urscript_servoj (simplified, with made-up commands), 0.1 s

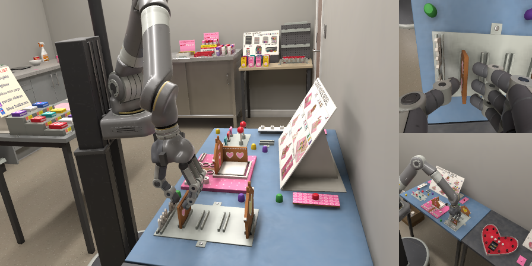R joints 42 33 -31 108 18 51 -90, 294 -483 83, 10 -2 -99, 97 -24 10, 18, tips 0 -22 176, 30 20 178, 0 20 178, -30 20 178. Torso joints 756. Base. Camera 411 -1261 546, -6 94 -34, 100 4 -9
servoj([0.7243, 0.5768, -0.5418, 1.8817, 0.3078, 0.8942, -1.5737])
rq_move(224)
set_thumb([0.000, -0.022, 0.176])
set_index([0.030, 0.020, 0.178])
set_middle([0.000, 0.020, 0.178])
set_ring([-0.030, 0.020, 0.178])
set_torso([0.756])
set_base([0.000, 0.000, 0.0000])

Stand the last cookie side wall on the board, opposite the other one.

servoj([0.7307, 0.6062, -0.5321, 1.8841, 0.3417, 0.8629, -1.5819])
rq_move(223)
set_thumb([0.000, -0.022, 0.175])
set_ring([-0.030, 0.019, 0.178])
set_base([0.000, 0.000, -0.0001])
